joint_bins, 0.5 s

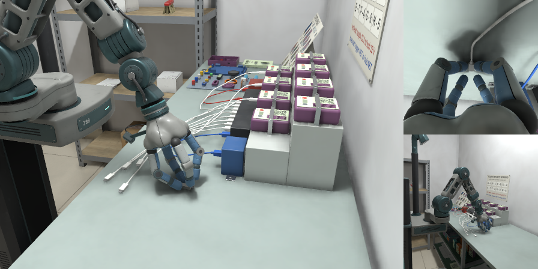R joints 79 -90 27 127 10 4 -36, 508 -138 827, 41 -9 -91, 66 71 23, 25, tips 0 -22 158, 23 0 158, 0 22 158, -22 0 157. Torso joints 572. Base. Camera 743 -795 1276, -26 86 -44, 96 28 -1

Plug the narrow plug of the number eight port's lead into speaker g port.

128 128 128 128 128 128 128 20 128 134 128 122 128 128 128 124 128 133 128 128 128 128 128 128
